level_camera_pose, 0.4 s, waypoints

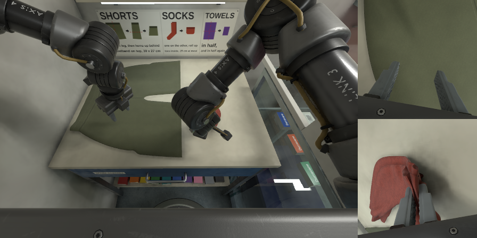R 109 520 345, 20 85 49, -33 53 -78, 7. L -226 457 356, -17 98 12, 59 0 81, 56. Base. Head 0 54. Camera 702, 0 81 58, 100 0 0
R527630336520585549467553422007 L444614339483598512559500581056 B500500500 E500500

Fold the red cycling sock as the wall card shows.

R525633331520585548467552421007 E504499
